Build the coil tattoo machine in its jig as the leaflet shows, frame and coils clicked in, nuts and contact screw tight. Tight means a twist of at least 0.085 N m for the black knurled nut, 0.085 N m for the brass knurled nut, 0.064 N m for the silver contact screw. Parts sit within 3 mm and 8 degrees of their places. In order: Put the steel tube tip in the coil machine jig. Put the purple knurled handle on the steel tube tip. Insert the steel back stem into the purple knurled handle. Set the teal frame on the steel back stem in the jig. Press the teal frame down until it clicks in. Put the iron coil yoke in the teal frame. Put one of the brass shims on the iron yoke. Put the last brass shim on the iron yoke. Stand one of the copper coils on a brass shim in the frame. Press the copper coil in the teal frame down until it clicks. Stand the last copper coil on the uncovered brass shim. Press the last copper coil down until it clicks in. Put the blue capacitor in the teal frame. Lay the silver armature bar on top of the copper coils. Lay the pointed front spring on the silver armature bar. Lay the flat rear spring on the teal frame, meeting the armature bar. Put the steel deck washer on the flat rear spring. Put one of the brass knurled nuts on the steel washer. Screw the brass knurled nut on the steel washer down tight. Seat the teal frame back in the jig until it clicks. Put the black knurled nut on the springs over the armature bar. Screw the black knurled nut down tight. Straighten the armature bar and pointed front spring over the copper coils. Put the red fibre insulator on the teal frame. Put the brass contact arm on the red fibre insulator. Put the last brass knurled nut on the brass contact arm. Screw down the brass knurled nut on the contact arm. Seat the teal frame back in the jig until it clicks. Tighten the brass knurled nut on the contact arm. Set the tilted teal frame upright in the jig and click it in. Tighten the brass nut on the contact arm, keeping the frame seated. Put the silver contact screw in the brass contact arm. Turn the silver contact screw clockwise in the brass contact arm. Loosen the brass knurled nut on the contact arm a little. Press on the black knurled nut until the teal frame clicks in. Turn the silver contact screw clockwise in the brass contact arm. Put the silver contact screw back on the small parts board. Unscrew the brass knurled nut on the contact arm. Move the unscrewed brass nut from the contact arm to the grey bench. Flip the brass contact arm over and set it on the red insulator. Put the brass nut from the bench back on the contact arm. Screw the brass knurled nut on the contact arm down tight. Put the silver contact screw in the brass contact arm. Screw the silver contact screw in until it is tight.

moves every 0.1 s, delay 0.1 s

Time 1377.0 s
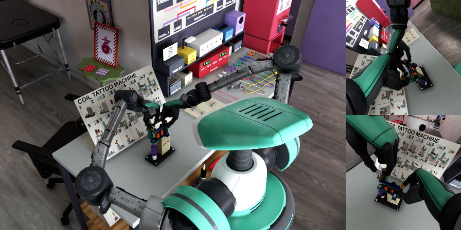C541 R491722498470590468423497564003t515535624i516560625m506545563r490543556l478542551e601643496 L476710484501600500439501421011t515472624i515435626m507456574r490460566l479461559e442683388

L499500502499502501500
L499501501
L499500501500502500500
L499500500500502500500
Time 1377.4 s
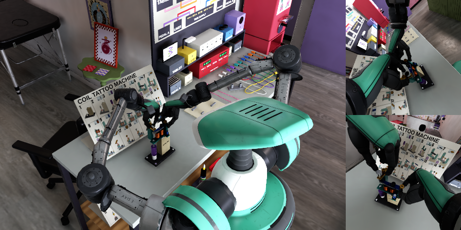C541 R491722498470590468423497564003t515535624i516560625m506545563r490543556l478542551e601643496 L476710485500600499437500423011t515472624i515435626m507456574r490460566l479461559e443682389

L499500500500502500500
L500500500500502500500
L500500500501502500500
L500500500501502500500
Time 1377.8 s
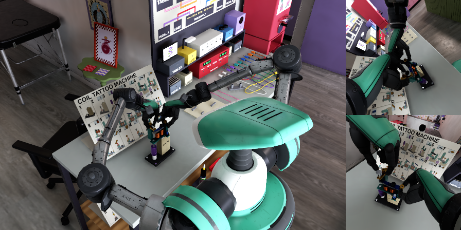C541 R491722498470590468423497564003t515535624i516560625m506545563r490543556l478542551e601643496 L475710485500600499434500425011t515472624i515435626m507456574r490460566l479461559e443682390

L500500500500502499500
L500500500500502499500
L500500500500502500500
L499500500501502500500
